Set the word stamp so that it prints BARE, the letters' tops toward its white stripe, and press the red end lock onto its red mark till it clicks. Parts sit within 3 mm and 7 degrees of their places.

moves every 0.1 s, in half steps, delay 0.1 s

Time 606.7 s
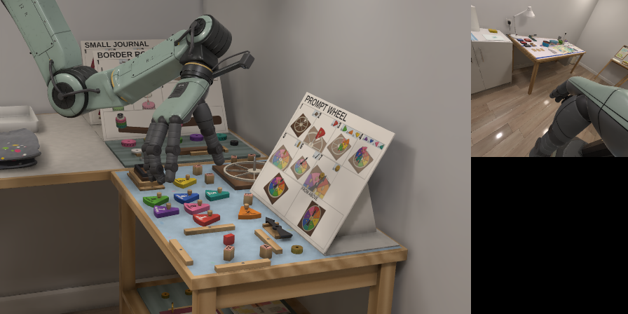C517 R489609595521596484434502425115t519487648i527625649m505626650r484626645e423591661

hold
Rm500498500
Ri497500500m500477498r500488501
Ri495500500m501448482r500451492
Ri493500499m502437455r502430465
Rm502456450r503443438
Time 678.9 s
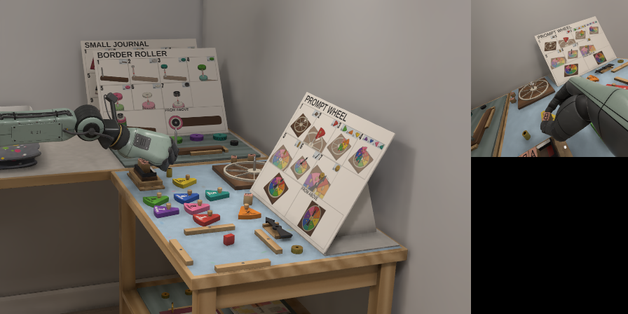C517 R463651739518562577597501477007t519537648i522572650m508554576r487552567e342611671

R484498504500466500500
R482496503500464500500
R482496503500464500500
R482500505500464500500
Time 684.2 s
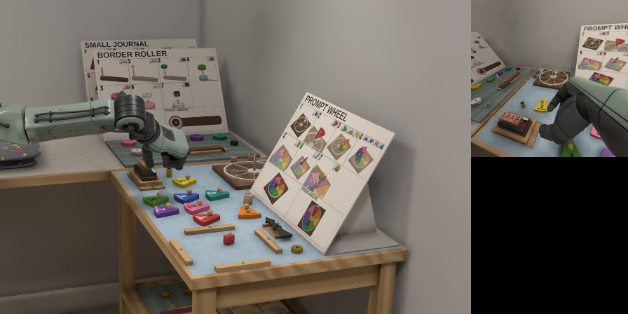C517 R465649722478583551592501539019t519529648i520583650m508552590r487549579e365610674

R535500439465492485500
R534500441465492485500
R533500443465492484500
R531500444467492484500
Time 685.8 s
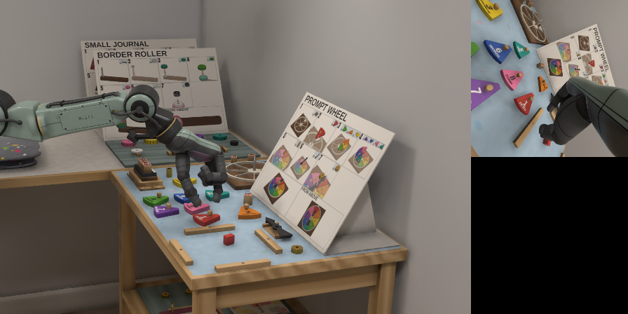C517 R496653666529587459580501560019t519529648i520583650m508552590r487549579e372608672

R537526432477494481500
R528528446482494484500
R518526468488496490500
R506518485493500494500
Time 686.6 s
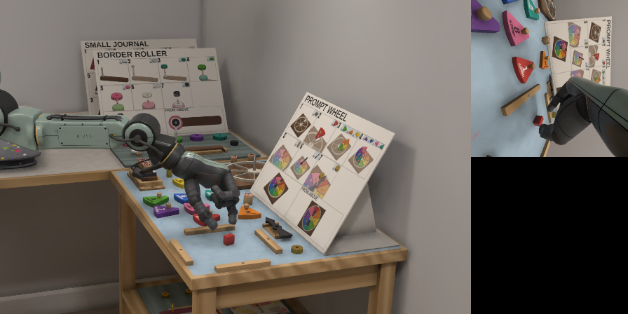C517 R503659653541575448578500562019t519529648i520583650m508552590r487549579e373608670

hold
R504506495500498500500
R509514490
R512520487
R513522485
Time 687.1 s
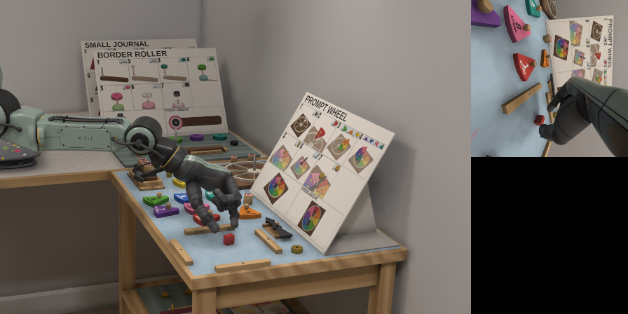C517 R505661652541575449578500563019t519529648i520583650m508552590r487549579e375607670

R510518486
R507512490t500501500i500499500
R504510495t500504500i500496500
R503506497
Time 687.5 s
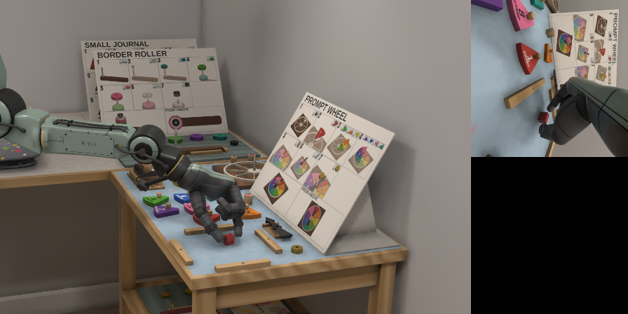C517 R507665649541575449578500563017t520531648i520581650m508552590r487549579e378607669

Rt500503500i500496500
Rt500503500i501496500
Rt500503500i501496500
Rt500503500i501495500
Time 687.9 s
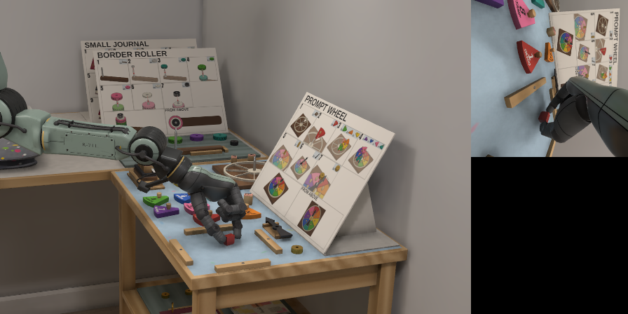C517 R507665649541575449578500563010t520535648i521576650m508552590r487549579e378606669

Rt500503500i500496500
Rt500499500i499500500
R500498500t500506499i500494498m500500499r500500499
R499482502t501513497i502487496m500500496r500500496
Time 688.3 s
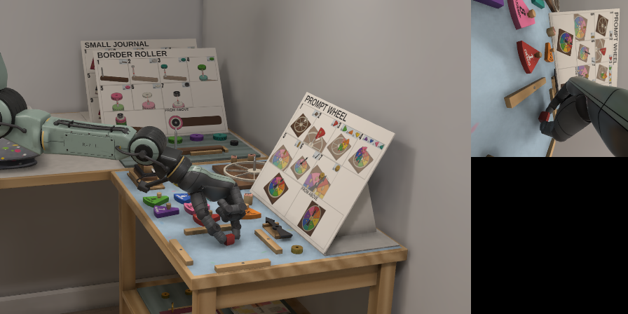C517 R507665649541575449578500563008t520536648i521574650m508552589r487549579e378606669

R496464507t502518495i503482494
R483454530500502500500m500500496r500500496
R466454559500506500500t502519494i503482494m500500496r500500497
R457464577500506500500m500500496r500500497
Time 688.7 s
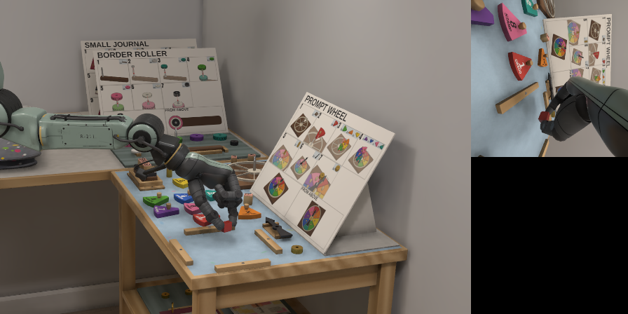C517 R503656656541575448579500562006t520537648i521573650m508553584r487549574e373608671

R452476584500508500500m500500496r500501497
R452488586500508500500
R452494586500508500500t502518495m500500496r500501497
R452496586499508502500
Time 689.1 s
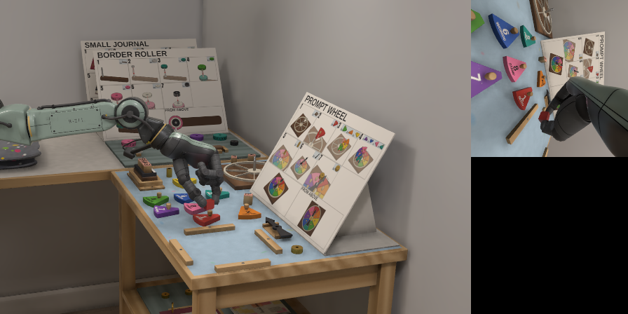C517 R492652674538575446582500557006t519538648i521573650m508553580r487550571e362610675

R454496586499508502500m500500497r500501497
R452496586500510500500m500501498
R452496586500510500500
R452496586500510500500
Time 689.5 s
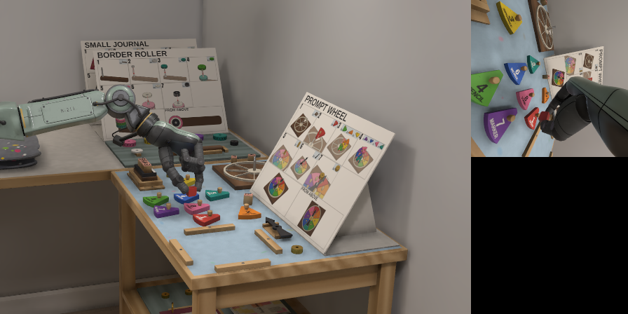C517 R481651693534575443586500551006t519538648i521573650m508554576r487551568e357610677

R452498586499510502500
R452496586501508502500
R454496586502508501500
R452498586500508500500
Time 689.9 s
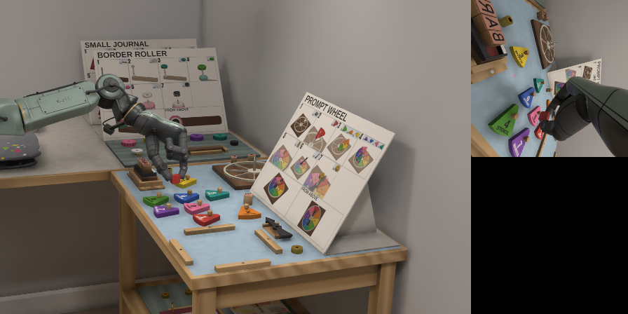C517 R470650712530575441589499545006t519538648i521573650m508554576r487551568e357610679

R451498588499508502500
R453498588501508502500
R454502585501508502500
R456508579499506502500
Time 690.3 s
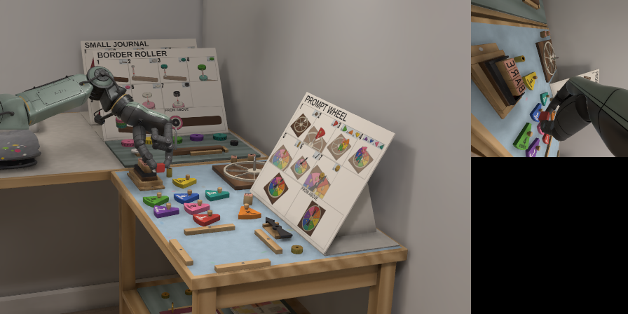C517 R459650731527575439592499539006t519538648i521573650m508554576r487551568e360609686

R461514568499504502500
R476518545501502502500
R489518522501502502500
R496512507
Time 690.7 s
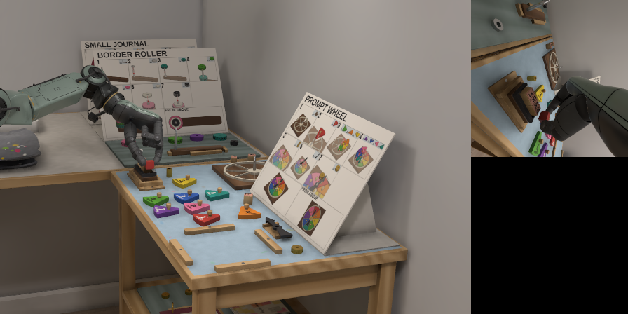C517 R453653741525575439593500537006t519538648i521573650m508554576r487551568e362608692

R499504502
hold
hold
hold
R499502502
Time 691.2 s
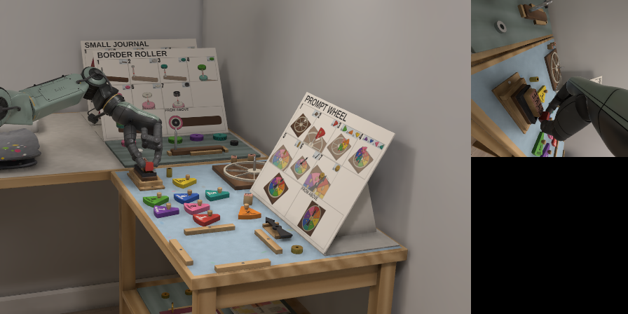C517 R453654741524575439593500537006t519538648i521573650m508554576r487551568e362608692

R498504506500502500500
R498504508
R498502508500502500500
R498504506
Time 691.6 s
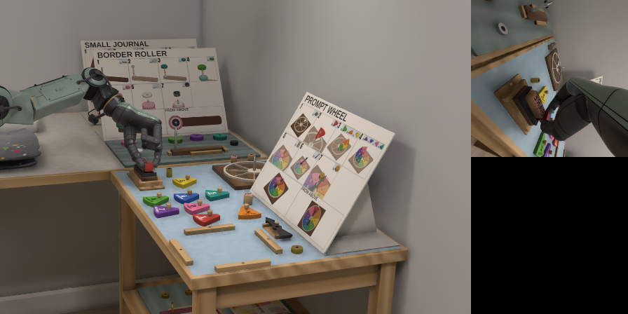C517 R452655743523575438593500536006t519538648i521573650m508554576r487551568e363608693

R499504502
R500506500
R500508500
R501508498
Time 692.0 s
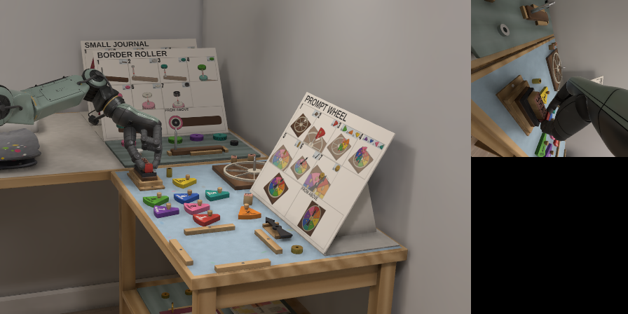C517 R452656743523575438593500535006t519538648i521573650m508554576r487551568e363608694

R501506498
hold
hold
hold
Rt501509497i502491497
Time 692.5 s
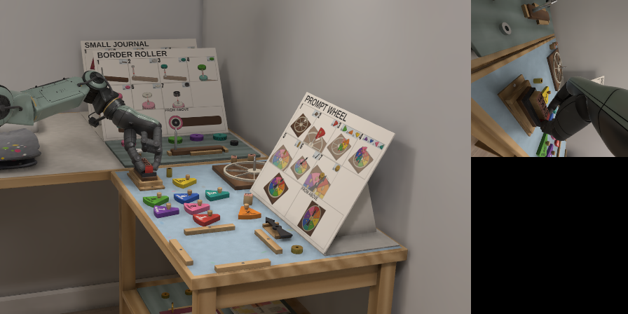C517 R453657743523575438593500536006t520538648i521573650m508554576r487551568e363608694

Rt500499500i500499500
Ri500501500
hold
Rt500499500i500501500
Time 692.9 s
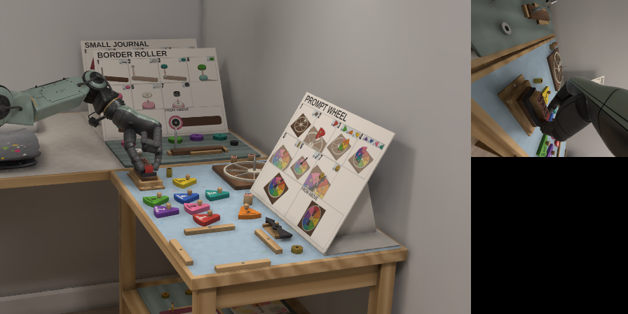C517 R453657743523575438593500536009t519536649i521575650m508554576r487551568e363608694

hold
Rt500495500i499505500m500500501r500500501
Rt500495500i499507499m500499506r500498506
Ri499505500m500499505r500499506
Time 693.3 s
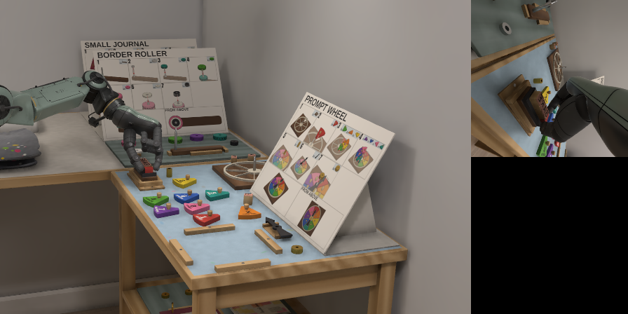C517 R452657743523575438593500536015t519532649i520579650m509553578r487550570e363608694

Rm499499509r500499507
Rr500499506
Rm500500506r500499505
hold
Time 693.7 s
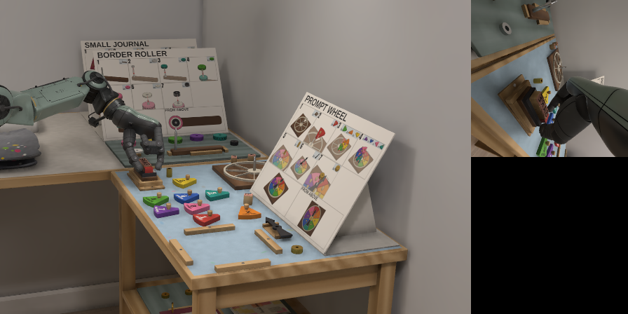C517 R452657743523575438593500536017t519530648i520582650m508552587r487548578e363608694

Rm500501502
hold
R500498500502500501500t500499500i500501500
R500490500504500501500
R501482498506500502500
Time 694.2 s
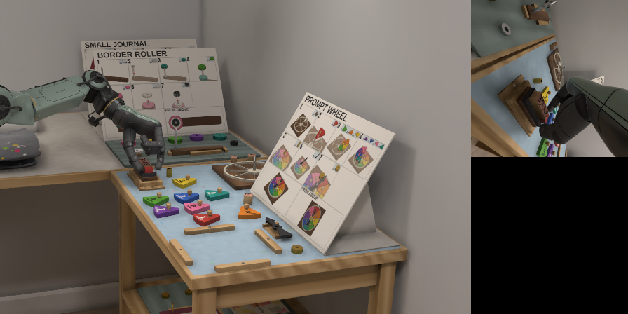C517 R452656743523576439593500536019t519530648i520583650m508553589r487548579e363608693

R499478496511500505500
R493480494515500506500
R486488492515500506500
R481494488515500505500
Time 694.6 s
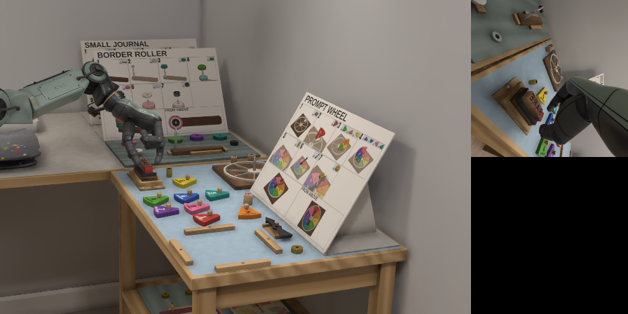C517 R451653742520583447593501536019t519529648i520583650m508553589r487548579e361609689

R481494488515500505500
R482494491513500506500
R485496494509500505500
R491498495
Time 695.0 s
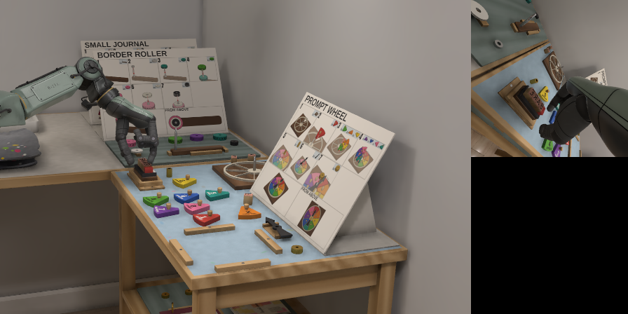C517 R447652740517588456593500536019t519529648i520583650m508553589r487548579e357610684

R496498499502502501500
R500500500
R500502500500500500500
hold
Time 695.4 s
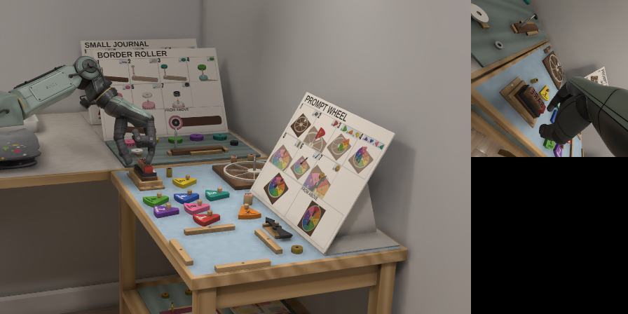C517 R446652740516588456593500536019t519529648i520583650m508553589r487548579e357610684

hold
hold
R500506500
R500510500
R500510500
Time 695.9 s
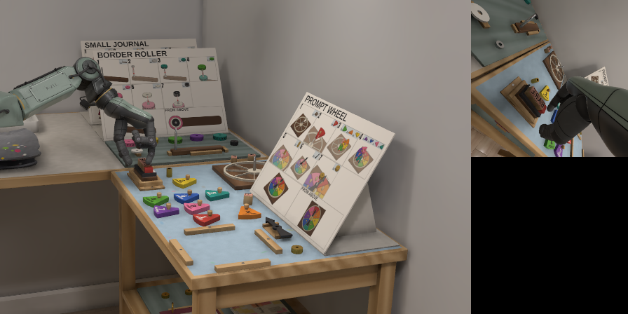C517 R446653740516588456593500536019t519529648i520583650m508553589r487548579e357610684

R500508500
R500508500
R500510500
R501512498
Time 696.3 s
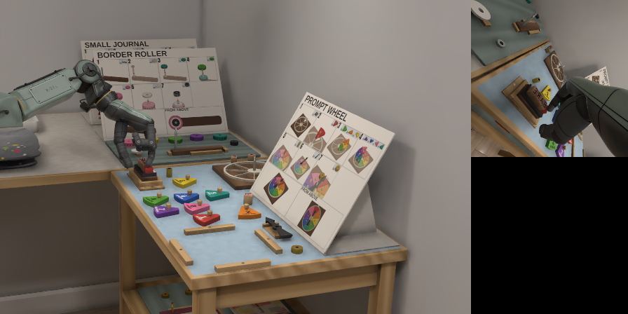C517 R446654740517588456593499536019t519529648i520583650m508553589r487548579e357610684

R499516498
R499518498
R498520499
hold
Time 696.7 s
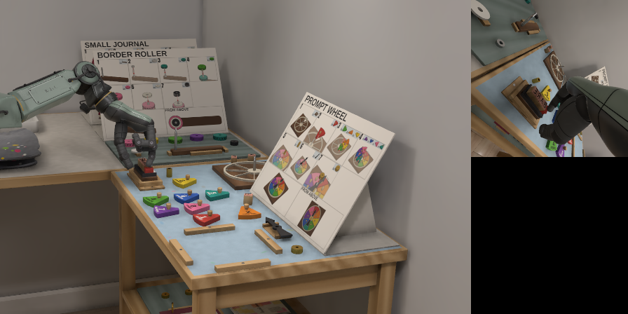C517 R447654740518588457593498535019t519529648i520582650m508553589r487548579e357610683

hold
R499494498497500503500
R497468497494500500500t501498500i500503500
R489440495487500496500t500495500i499506500
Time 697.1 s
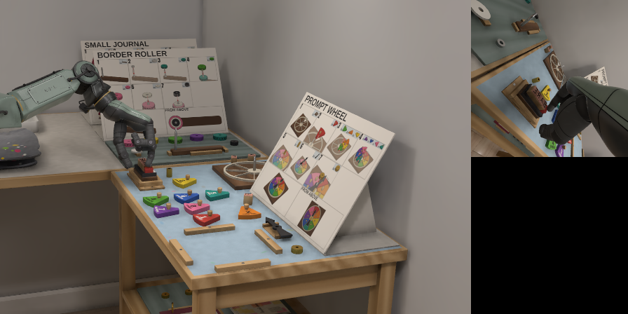C517 R446652740519587455593498535020t519529649i520583650m508553589r487548579e357610683

R474428490479500494500t500492500i499509500
R465430485473502492500t500490500i499510500
R463438485469502491500t500489500i500510500
R463444485471502493500t500488500i500510500
